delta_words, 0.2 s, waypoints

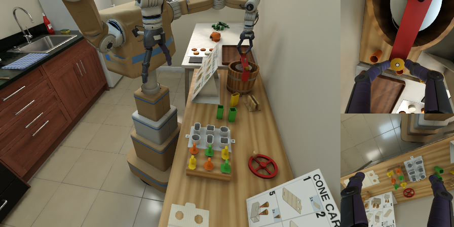R -65 306 607, 0 100 0, 57 0 82, 126, tips 0 -74 146, 0 74 147. L 485 535 1253, 0 100 0, -99 0 -16, 24, tips 0 21 146, 0 -20 146. Base. Camera 760, -4 65 76, 100 6 0

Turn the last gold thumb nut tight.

R right 0 tipaway 0i500500500 L right 0 cw 29 close 16t500487494i500520492 B500500500
